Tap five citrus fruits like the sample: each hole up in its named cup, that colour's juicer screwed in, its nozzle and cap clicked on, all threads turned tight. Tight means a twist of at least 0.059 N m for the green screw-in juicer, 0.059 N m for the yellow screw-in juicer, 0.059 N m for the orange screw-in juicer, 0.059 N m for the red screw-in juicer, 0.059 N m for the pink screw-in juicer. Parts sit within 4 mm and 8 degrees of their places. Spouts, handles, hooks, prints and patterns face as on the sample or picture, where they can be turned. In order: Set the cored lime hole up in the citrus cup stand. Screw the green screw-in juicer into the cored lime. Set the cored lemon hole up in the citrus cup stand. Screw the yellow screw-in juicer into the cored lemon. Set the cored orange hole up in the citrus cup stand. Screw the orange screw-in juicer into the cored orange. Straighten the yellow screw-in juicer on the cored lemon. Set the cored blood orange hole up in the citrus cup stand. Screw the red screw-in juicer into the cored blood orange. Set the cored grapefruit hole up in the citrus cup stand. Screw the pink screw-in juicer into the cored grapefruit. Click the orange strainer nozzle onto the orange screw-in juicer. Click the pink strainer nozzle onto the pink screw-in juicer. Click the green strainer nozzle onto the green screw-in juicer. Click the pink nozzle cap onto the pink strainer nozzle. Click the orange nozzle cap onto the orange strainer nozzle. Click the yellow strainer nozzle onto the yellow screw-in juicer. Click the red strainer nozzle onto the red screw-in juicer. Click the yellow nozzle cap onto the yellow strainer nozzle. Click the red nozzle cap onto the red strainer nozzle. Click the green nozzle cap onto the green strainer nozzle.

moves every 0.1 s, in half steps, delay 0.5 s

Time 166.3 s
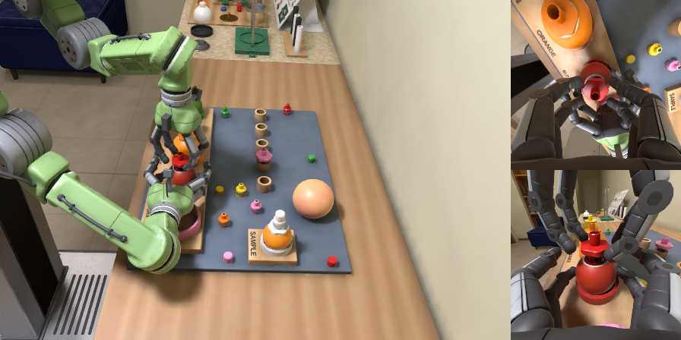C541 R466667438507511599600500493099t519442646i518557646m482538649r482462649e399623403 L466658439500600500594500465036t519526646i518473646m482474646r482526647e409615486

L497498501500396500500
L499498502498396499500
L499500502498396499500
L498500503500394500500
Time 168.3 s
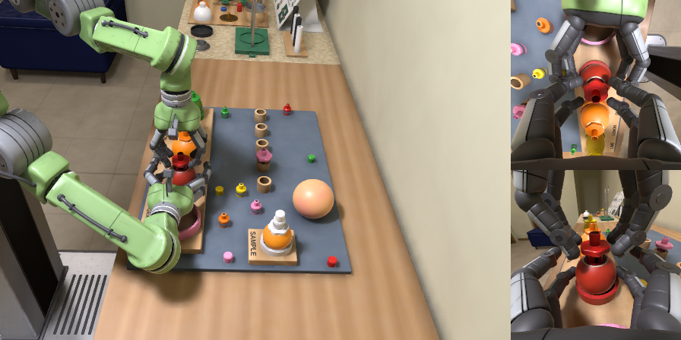C541 R466667438507511599600500493099t519442646i518557646m482538649r482462649e399623403 L466658439500600500400500499036t519526646i518474646m482474646r482526647e407596488

Lt500492500i500507500m500508500r500491499
Lt500489500i500511500m500511500r500488500
Lt500489500i500511500m500512500r500489500
Lt500495500i500506500m500499500r500502500
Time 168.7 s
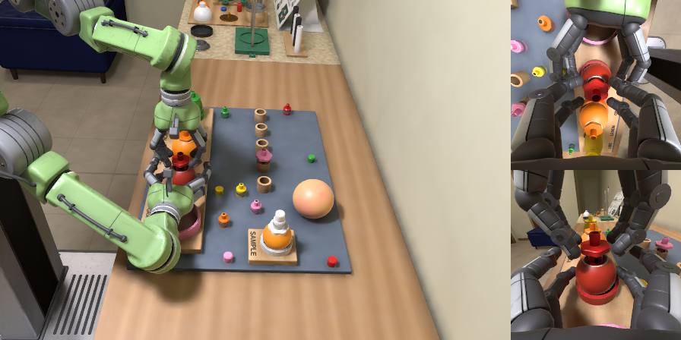C541 R466667438507511599600500493099t519442646i518557646m482538649r482462649e399623403 L466658439500600500400500498036t519526646i518474646m482474646r482526647e407596488

L499500502500504500500t500499500i500501500m500503499r500497499
L499502502500524500500t499495497i500507497m500511496r500489496
L499502502500550500500t499491496i500512495m500517494r500483494
L497504501500578500500m500515495
L496504502500596500500t500491497i500512496m500515495
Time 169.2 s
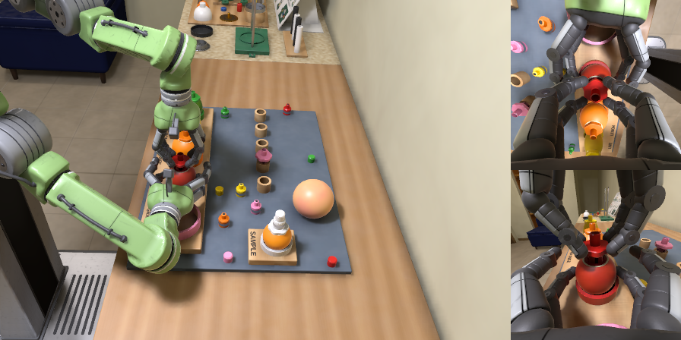C541 R466667438507511599600500493099t519442646i518557646m482538649r482462649e399623403 L466657439500600500400500498020t519517647i518481646m482479647r482520647e407596488

L498504503501606498500t500490496i500513495m500517494r500483494
L499504502501610498500t500489495i500514494m500518493r500481493
L499504502500610500500i500515494m500519492
L499506502500610500500t499492497i500510496m500514495r500485495
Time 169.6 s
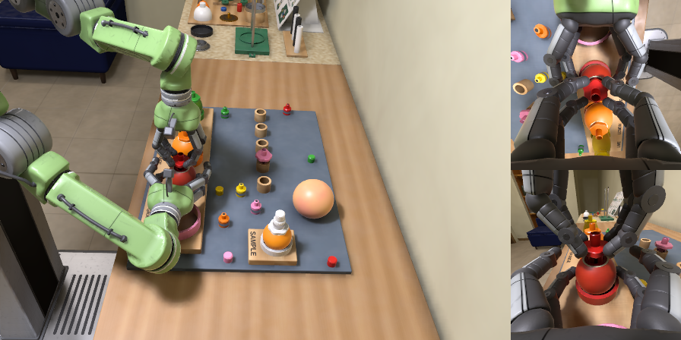C541 R466667438507511599600500493099t519442646i518557646m482538649r482462649e399623403 L466657439500600500400500510017t519516647i518483646m482481647r482519647e407597488

L499506502500608500500t499497499i500505498m500508497r500491497
L497506501500608500500
L499506502500610500500
L499506502501610498500
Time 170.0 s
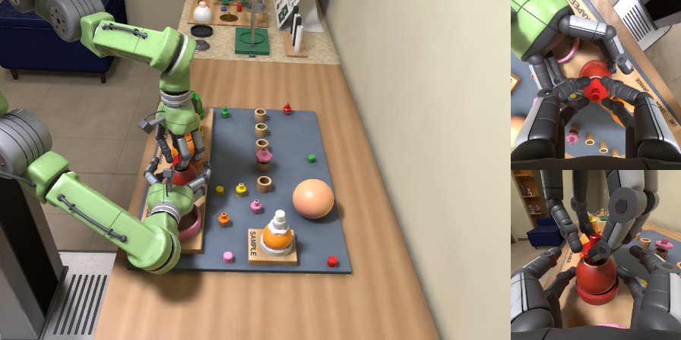C541 R466667438507511599600500493099t519442646i518557646m482538649r482462649e399623403 L466658439500600500437500577014t519514646i518485645m482482646r482518646e407600488

L499506502501608498500
L497506501500608500500
L497506501500610500500
L499506502500610500500
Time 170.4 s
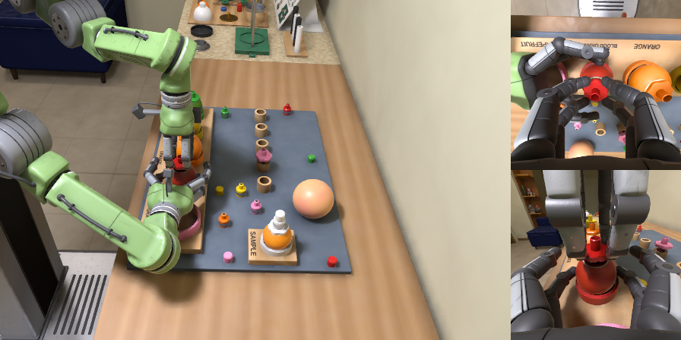C541 R466667438507511599600500493099t519442646i518557646m482538649r482462649e399623403 L466659439500600500500500600014t519515646i518484645m482482646r482518646e407603488

L497506501500610500500
L498506499498610499500
L498506499498610499500
L497506501500608500500
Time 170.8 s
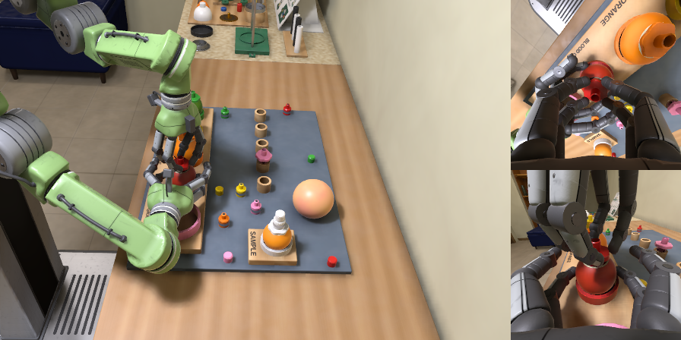C541 R466667438507511599600500493099t519442646i518557646m482538649r482462649e399623403 L466660439500600500577500564015t519515646i518484645m482482646r482518646e407607488

L497506501500608500500t500495499m500507498r500492498
L497506501498606499500
L497504501498592499500
L497504501500572500500
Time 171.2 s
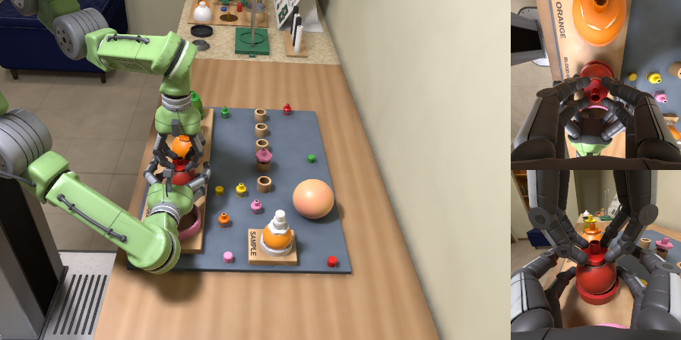C541 R466667438507511599600500493099t519442646i518557646m482538649r482462649e399623403 L466660439500600500600500491015t519515646i518484645m482482646r482518646e408610488

L497504501500542500500i500509498m500507498
hold
L496506502500504500500
Lt498497498i500510497m500506497r500494497
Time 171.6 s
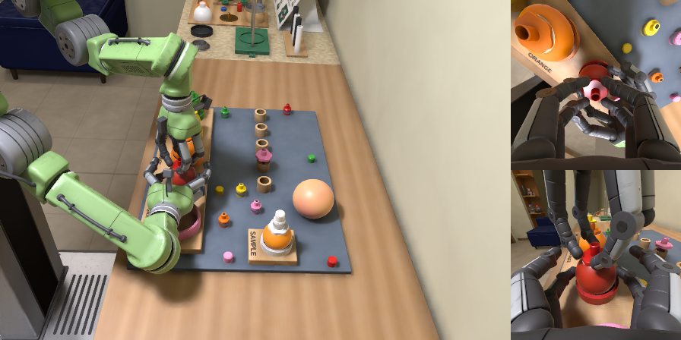C541 R466667438507511599600500493099t519442646i518557646m482538649r482462649e399623403 L466661439500600500565500424015t519514646i518483645m482483646r482516646e408614487

Lt498496498i500512497m500508497r500492497
Lt499496498i500512496
L497500501t499501500i500507498m500503499r500498499
L498496499t499510501i500496500m500492501r500508501
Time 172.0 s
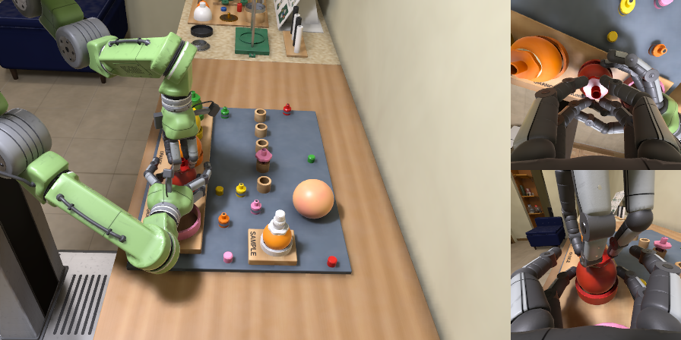C541 R467667438508511599600500492099t519442646i518557646m482539648r482462649e399623403 L466661439500600499536499407015t521512646i518481646m482486646r482513646e408615487

L498494499t498516501i500489500m500485501r500516501
L498492499t499517501i500488500m500483501r500516501
L499490502t499509501i500490501
L498490503t499503500i500496500m500495500
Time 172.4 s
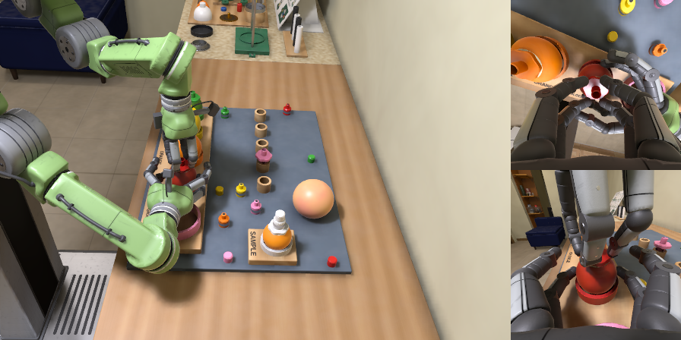C541 R467667438508511599600500492099t519442646i518557646m482539648r482462649e399623403 L466661439501600500536499407015t521513645i518482646m482486645r482513645e408615487

Li500499500
L497496501
hold
hold
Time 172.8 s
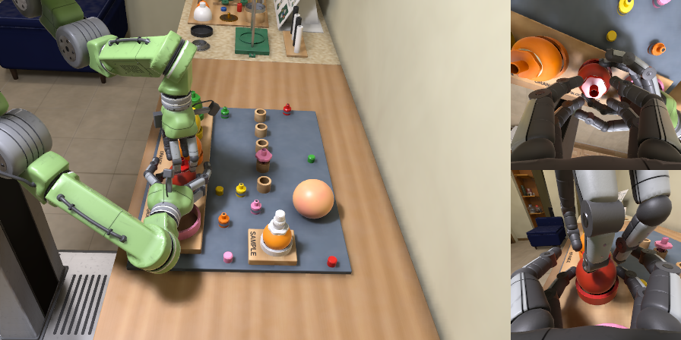C541 R466667438507511599600500493099t519442646i518557646m482538649r482462649e399623403 L466660439500600500536500407041t519529646i518472646m482473646r482527646e408615487

Rm500510500r500490500
Rm500515500r500485500
Rr500485499
Rm500515498r500485498
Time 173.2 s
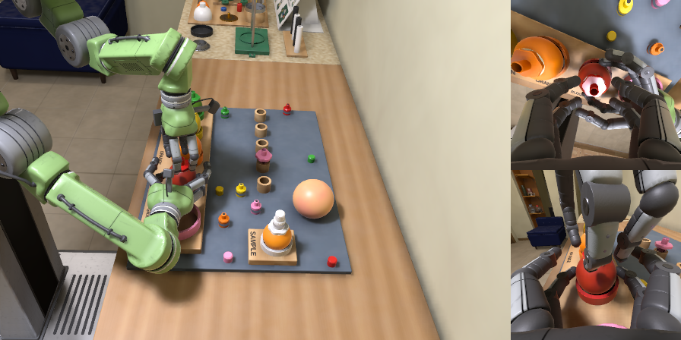C541 R466667438507511599600500493099t519442646i518557646m482538649r482462649e399623403 L466658439500600499536499407044t518530646i518470646m482470646r482530646e408614487

Rm500509498r500491498
Rm500505498r500495498
Rm500501499r500499499
Rr500500499
hold
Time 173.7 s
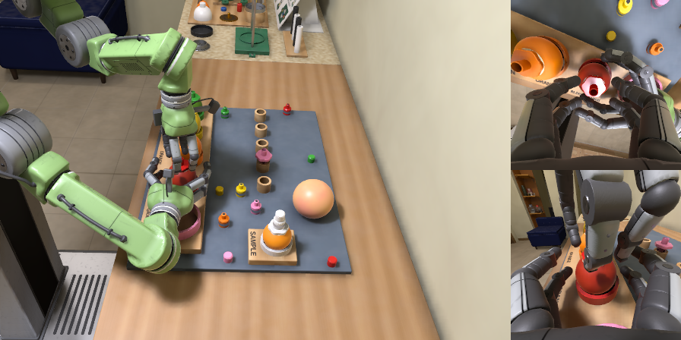C541 R466667438507511599600500493099t519442646i518557646m482550649r482450649e399623403 L466658438500600500536500407044t518530646i518470646m482470646r482530646e409614487

hold
Rt500497501i500503500m500503500r500497500 Lt500503500i500497500m500497500r500503500
R497496498t500492501i500508500m500507500r500493500 L498494503t500509500i500491500m500491500r500509500
R495492478i500507500m500507500r500493500 L498474503t500514500i500486500m500486500r500514500
R495488456 L499454504500496500500t500515500i500485500m500485500r500515500
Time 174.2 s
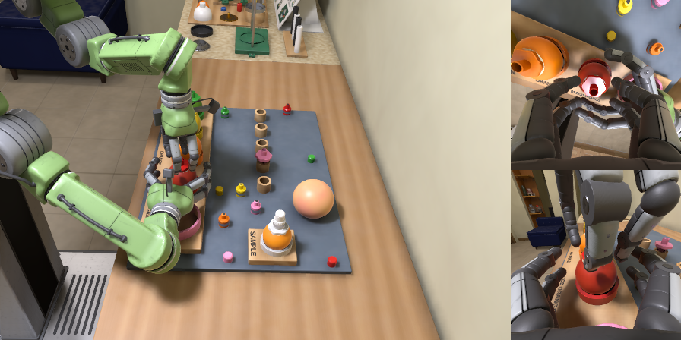C541 R466667438507511599600500493099t519443646i518557646m482558647r482442647e399623403 L466658438500600500536500407044t518530646i518470646m482470646r482530646e409614487

R495474439500500500500 L503454514501480498500e507488497
R497458436498498499500 L507466529503460499500i500494500e503486507
R510448459491492492500e521472483 L512480544503442499500
R530448486482484483500 L515486550503430499500
R547468505473478475500 L513496556503426499500
R558484507468474469500 L516490556504426498500
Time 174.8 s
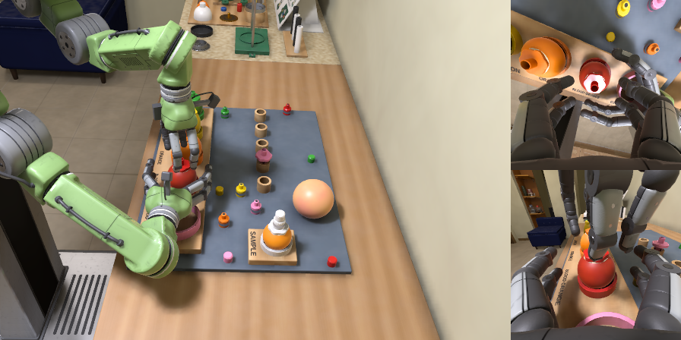C541 R466666434507511599600500493114t519435647i518564647m482564647r482436647e400622402 L466654439500600499537499407069t518543646i518458646m482458647r482542647e409612487

R561498506464472467500 L517492554504426498500
R562498505463472466500 L517490554504426498500
R562498505463472466500 L515492553503426499500
R562498505463472466500 L515490553503426499500
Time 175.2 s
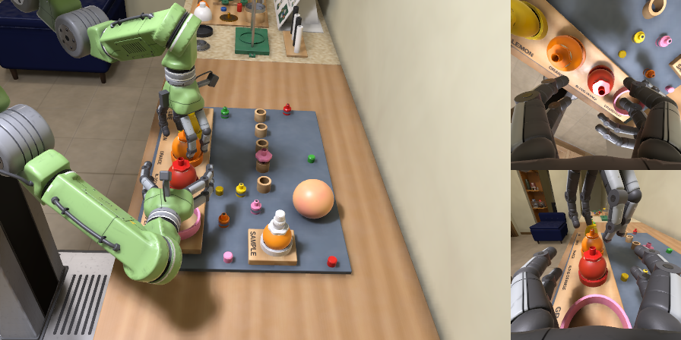C541 R468657425503516599600494498114t519434647i518565647m482565647r482435647e404617398 L469649446501600502568501427079t518548646i518452646m482453646r482547646e409609489

R561498506464474467500 L514490555503424499500
R559500508464474467500 L516490556503424499500
R559500508464474464500e544502517 L516492556503426499500e511490512
R561498506464472464500 L516492556503426502500e516488513
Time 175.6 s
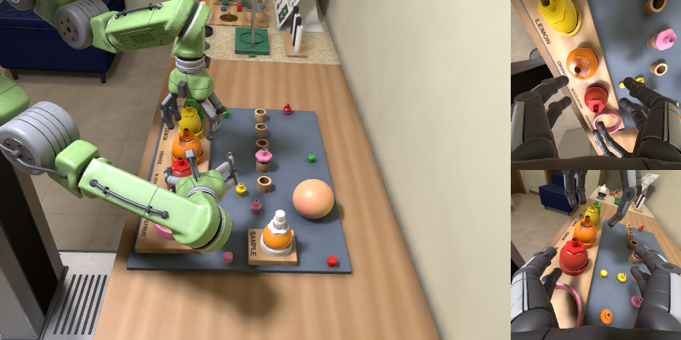C541 R481656425491540591594474521114t519434647i518565647m482565647r482435647e416615396 L473647458500600504596501472079t518548646i518452646m482452646r482547646e408605493

R558498507463474466500 L515492553503426502500
R558498507463474466500 L517488554503426502500
R555502507464474467500 L515490553503426502500
R558500507465472465500 L514490555501426503500
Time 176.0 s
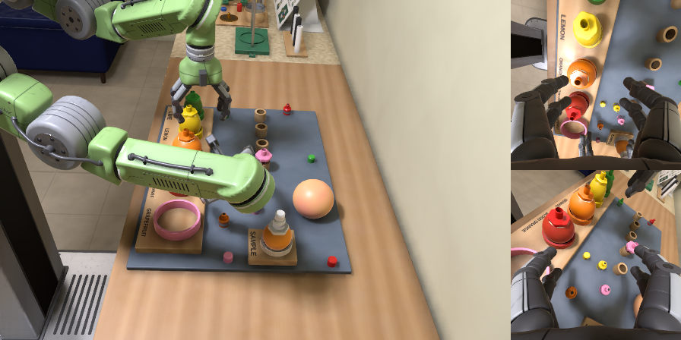C541 R492657426486561578582463544114t519434647i518565647m482565647r482435647e428612398 L475646467498600505598501519079t518548646i518452646m482452646r482547646e409601496

R558500507464472464500 L514492555501426503500
R556502506464472464500 L514492555503426502500
R555504507463472466500 L515492553503426502500
R556504506463474466500 L515490553501426503500
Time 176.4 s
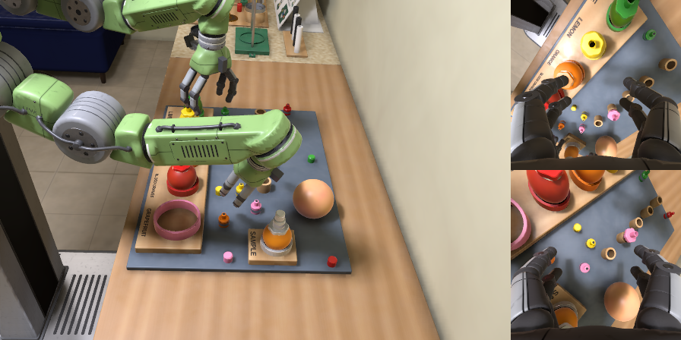C541 R505657427490582557560460569114t519434647i518565647m482565647r482435647e436612403 L479644478494600505574501567079t518548646i518452646m482452646r482547646e411597499

R556504506464474464500 L515490553499426502500
R553504506465474465500 L515490553499426502500
R544502505469476470500 L515492553499428502500
R534504503477482477500 L514490555499428502500
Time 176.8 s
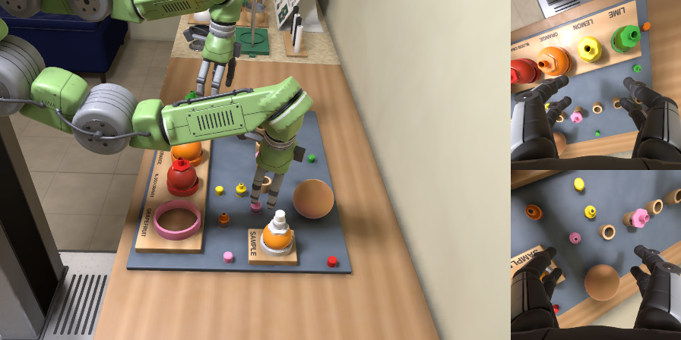C541 R520659427505595531532469590114t519434647i518565647m482565647r482435647e440612409 L483642491490599502523501597079t518548646i518452646m482452646r482547646e414593503

R519502500487490487500 L513492554499426502500
L514492552499426502500
R497500498499500497500 L515490550499428502500
L514490552499428502500
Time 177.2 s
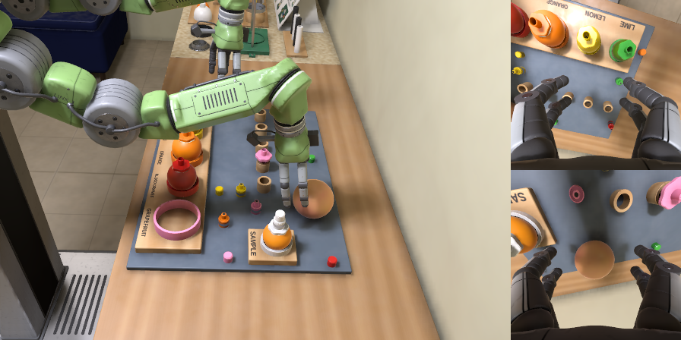C541 R531659428521597511510487599114t519434647i518565647m482565647r482435647e442613415 L486641500488599496476501597079t518548646i518452646m482452646r482547646e417590507

L514490552497426501500
R497498501 L512492551497428501500
L510492543499440502500
L507494533499454502500
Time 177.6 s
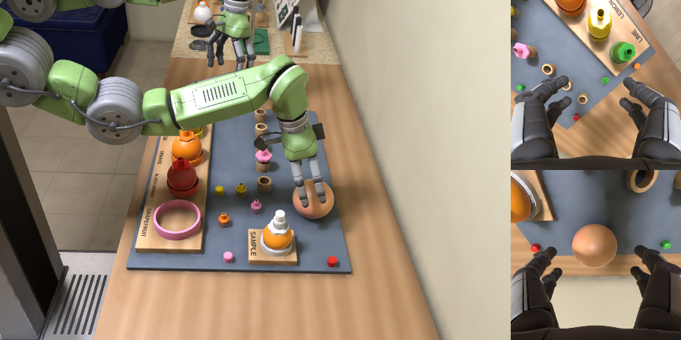C541 R538660428533594501498500600114t519434647i518565647m482565647r482435647e441614417 L490639513491599488426501567080t518548646i518452646m482452646r482547646e419588512

L503496517500474500500
hold
hold
hold
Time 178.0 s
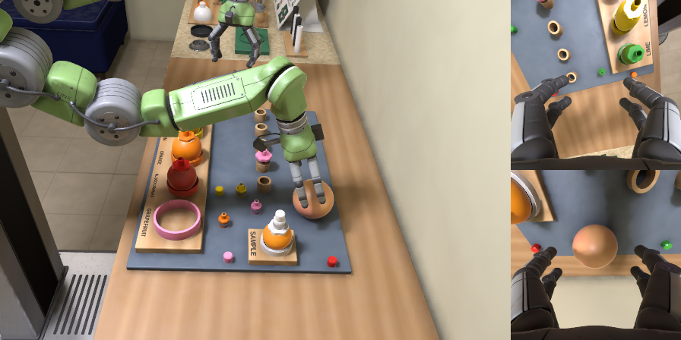C541 R538660428534594501498500600114t519434647i518565647m482565647r482435647e441614417 L493638522496599484404501527080t518548646i518452646m482452646r482547646e421585517

hold
L498498499500500500500
hold
hold
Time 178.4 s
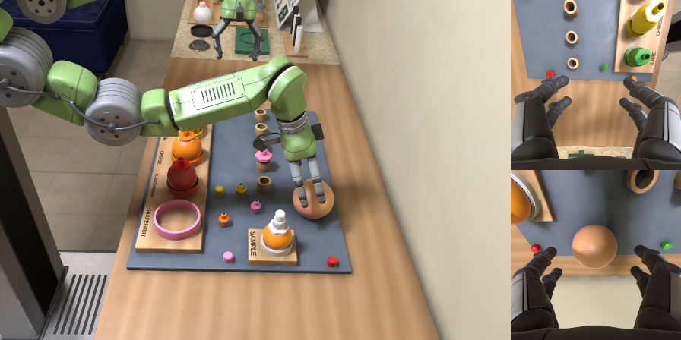C541 R538660428534594501498500600114t519434647i518565647m482565647r482435647e441614417 L495637528500598482400500498080t518548646i518452646m482452646r482547646e421584519

hold
hold
R497498498 L497498498
L495498497
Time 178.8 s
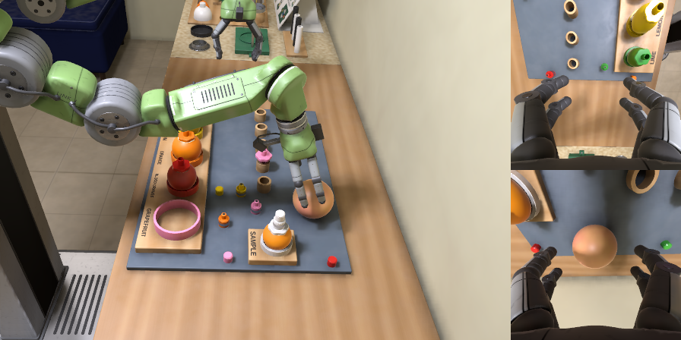C541 R538660428534594501498500600114t519434647i518565647m482565647r482435647e441614417 L495637528500598483400500499080t518548646i518452646m482452646r482547646e421584519

R498498496
L497498498
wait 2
R503518499t499505500i500495500m500496500r500504500
R508538498
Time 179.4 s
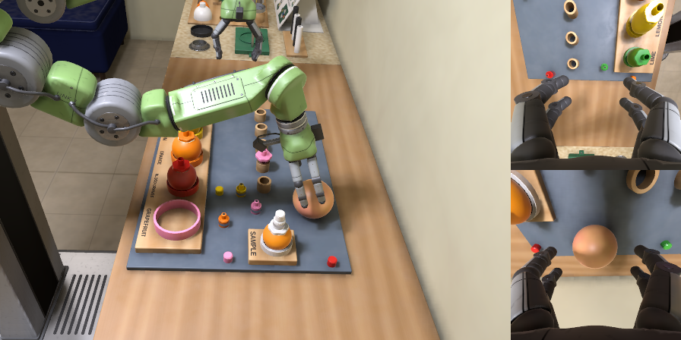C541 R538660428534594501498500600114t519434647i518565647m482565647r482435647e441614417 L495637528500598483400500499080t518548646i518452646m482452646r482547646e421584519

R511548498500502500500i500495500m500496500r500504500
R514544497t500502500i500495500m500496500r500504500
R513538499i500495500m500496500r500504500
R508532498t500502500i500495500m500496500r500504500
R503516499t500503499i500495500m500496500r500504500
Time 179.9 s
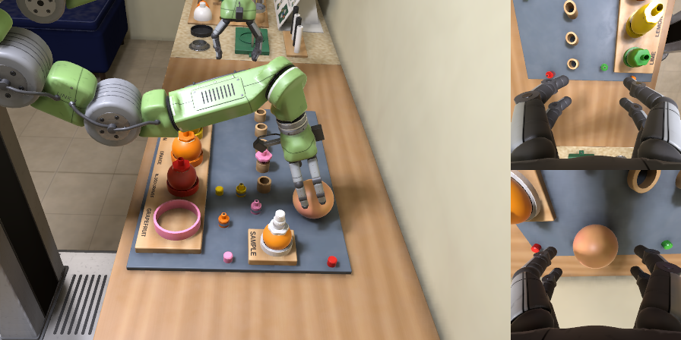C541 R538661428534594501498500600112t519435647i518564647m482564647r482436647e441614417 L495637528500598483400500499080t518548646i518452646m482452646r482547646e421585519

Rt500503499i500495500m500496500r500504500
Rt500503500i500495500m500495500r500504500
Rt500504500i500495500m500495500r500504500
Rt500504500i500495500m500495500r500505500
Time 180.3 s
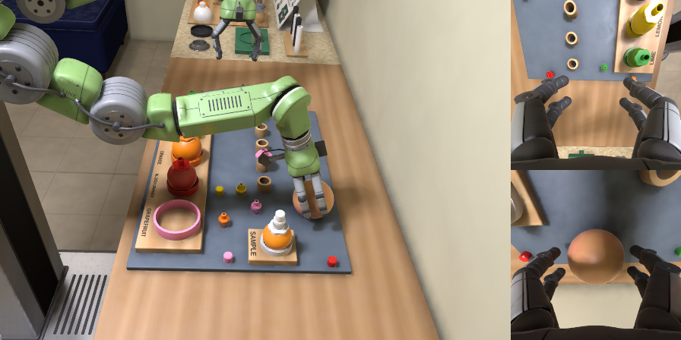C541 R541671428534594500499500600101t518440647i518557646m482559647r482441647e443613417 L495637528500598483400500499080t518548646i518452646m482452646r482547646e421585519

Rt500504500i500499500m500495500r500505500
Rt500504500m500495500r500505500
Rt500504500i500501500m500495500r500499500
Rt500504500m500499500r500499500
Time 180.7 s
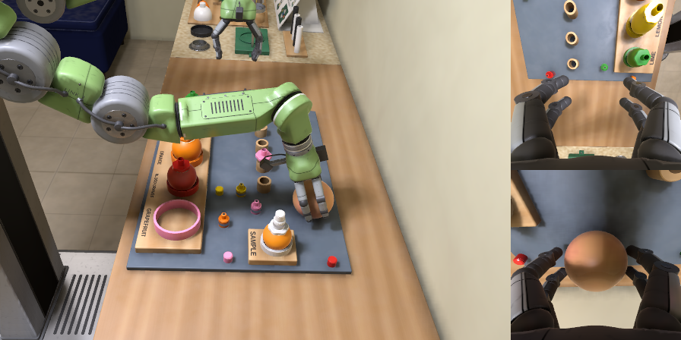C541 R542673428534594500499500600092t518444646i518552646m482554647r482446647e444613417 L495637528500598483400500499080t518548646i518452646m482452646r482547646e421585519

Rt500502500i500493500m500494500r500506500
Rt500510500i500481499m500483499r500518499
Rt500518499i500471497m500472496r500528497
Rt500520499i500470497m500471496r500530497
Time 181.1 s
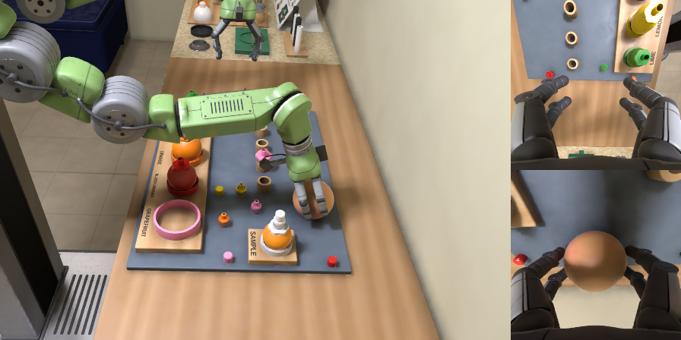C541 R542673428534594500499500600086t518448647i518550646m482549647r482449647e444613417 L495637528500598483400500499080t518548646i518452646m482452646r482547646e421585519

hold
hold
Rr500527496
R497496498 L498498496498500499500t500502500i500498500m500498500r500502500
R496478499503500499500 L498498482486500500500t500508500i500492500m500492500r500508500e507512504
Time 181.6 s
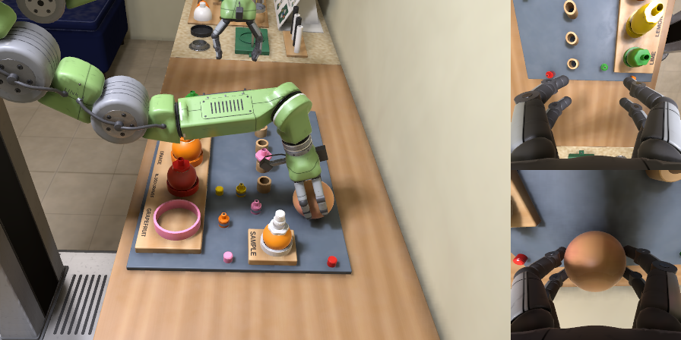C541 R542673428534594500499500600080t518451647i518547646m482545647r482452646e444613417 L495637528500598483400500499080t518548646i518452646m482452646r482547646e421585519

R489456502508500498500 L498500467471500500500t500513500i500487500m500487500r500513500e510516511
R477442513523500498500 L498500456462500499500t500515500i500485500m500485500r500515500
R458442520538500501500 L497498450456500498500t500510500e507520514
R447450525548500500500 L496500445452500500500e509532515
R446456527550500500500 L496500445452500500500
R446464527552498501500 L497502446452500500500e507524512
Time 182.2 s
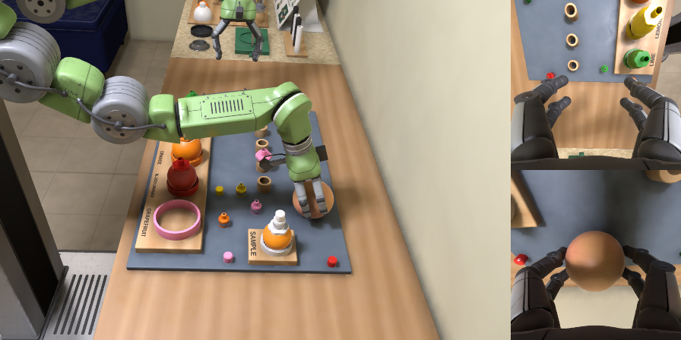C541 R542672428534594501499500600077t518453647i518545647m482544647r482454647e443613417 L495637526500598479400500499084t518550646i518450647m482450646r482550647e421585519

R446468527554498502500 L497504446453500498500
R445466529555500500500 L499502447453500498500
R447466530553500499500 L497500446452500500500
R444466530552498501500 L497502446452500500500
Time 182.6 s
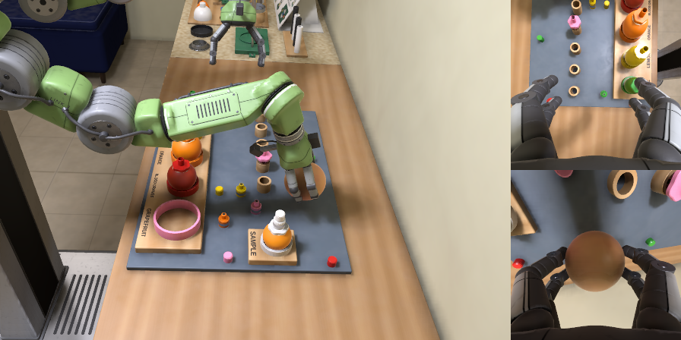C541 R535662432534591522499477597077t518453647i518545647m482543647r482454647e437617413 L496637516501587451400500499113t518565647i518436647m482436647r482564647e422590521

R444466530554498502500 L497504443453500498500
R444468530555500500500 L497504443453500498500
R446468531553500499500 L498504444452500500500
R446470531552498501500 L498504444452500500500
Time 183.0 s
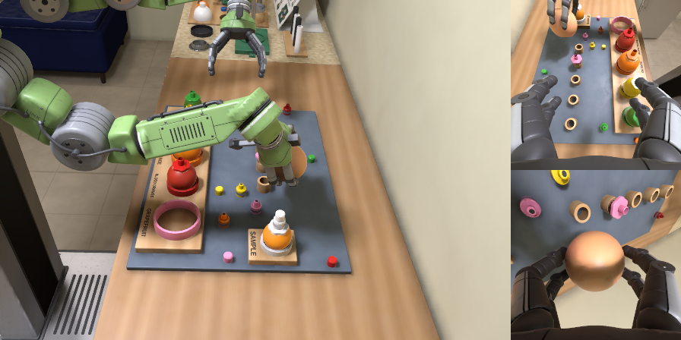C541 R524655439534578553499444583077t518453647i518545647m482543647r482454647e427623408 L496637504501566425400500499114t518565646i518435647m482436647r482564647e422594523

R446470531552498501500 L497504446455498499500
R446470531553500499500 L497502453462498499500
R447470530550500500500 L497502465471500500500
R456476524540498500500 L497500479484500499500
